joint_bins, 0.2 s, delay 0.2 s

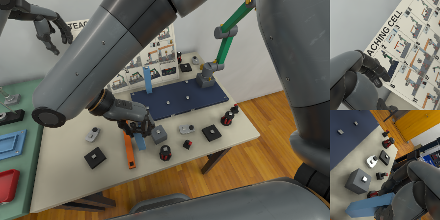R joints 129 20 -104 110 138 -90 172, 341 23 122, -28 -2 -96, 6 -100 0, 18, tips 17 29 123, 25 63 124, 6 63 125, -13 41 58. L joints 48 50 -16 105 60 -92 19, 634 225 253, 0 0 -100, -93 37 0, 45, tips 17 -16 123, 26 -78 124, 6 -77 125, -13 -40 66. Torso joints 539. Base. Head -11 54. Camera 122 -14 524, 57 -12 -81, -20 -98 0

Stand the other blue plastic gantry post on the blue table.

128 147 120 141 95 126 89 8 128 128 128 128 128 128 128 128 128 128 128 128 128 128 128 128 128 128 128 120 128 128 128 128 128 128 128 128 128 128 128 128 128 128 128 128 128 128
